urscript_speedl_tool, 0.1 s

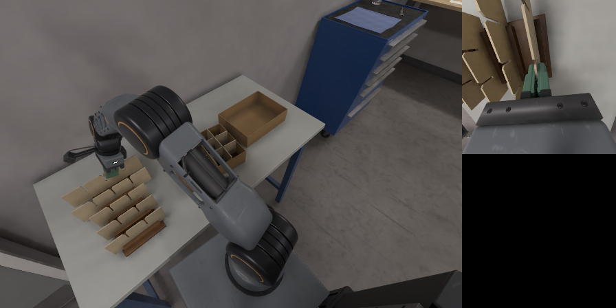R -408 608 392, -25 94 -23, -67 0 74, 2. Base. Camera 698, 0 79 61, 100 0 0

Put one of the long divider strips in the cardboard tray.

speedl(in_tool([-0.031, 0.000, -0.207, 0.00, 0.00, 0.00]), a=5)
rq_move(255)
set_base([0.000, 0.000, 0.00])
